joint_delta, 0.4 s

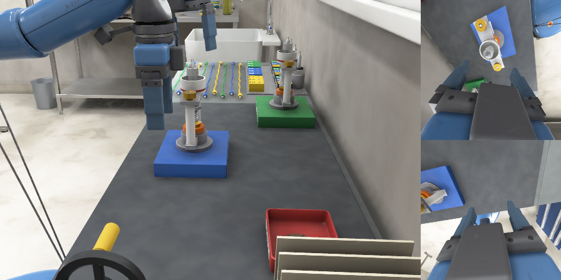R joints 2 26 89 0 -113 -1, 578 -232 1056, 1 0 -100, -1 -100 0, 72. L joints -19 35 85 1 -113 -103, 607 30 1126, 11 -6 -99, -83 54 -12, 94. Torso joints 831. Base. Camera 705 -886 1288, -6 92 -39, 100 6 -1

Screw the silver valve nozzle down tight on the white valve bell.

L560444584518501863500 B500500500
